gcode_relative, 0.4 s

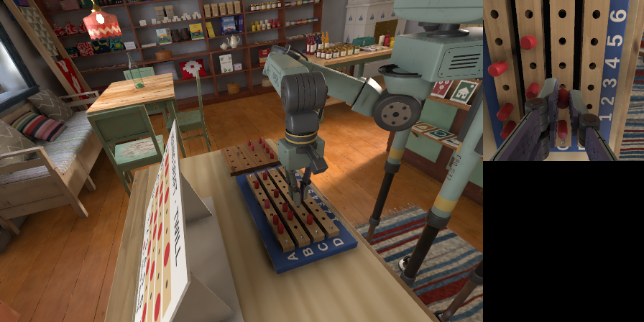R 532 232 92, 0 0 -100, -95 -33 0, 10. Base. Camera 603 661 472, 11 -83 -54, -99 -6 -11

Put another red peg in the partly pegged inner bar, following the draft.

G91 G1 X0.7 Y-0.2 Z-3.7 A0.0 B0.0 C0.0 S0.0
